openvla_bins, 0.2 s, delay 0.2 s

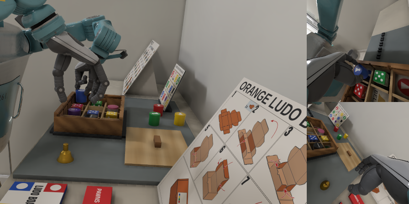R -161 -13 603, -10 96 26, 90 -2 42, 47, tips 15 16 124, 21 78 125, 4 78 125. L -243 -37 998, -10 96 26, 82 23 -52, 10, tips 14 -41 123, 21 -93 126, 5 -40 64. Base. Camera 347, 10 -96 -26

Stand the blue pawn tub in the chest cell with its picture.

128 128 128 128 128 128 125 128 128 128 128 128 128 128 128 128 127 136 131 128 125 127 22 128 128 128 128 128 128 128 128 128 128 128 128
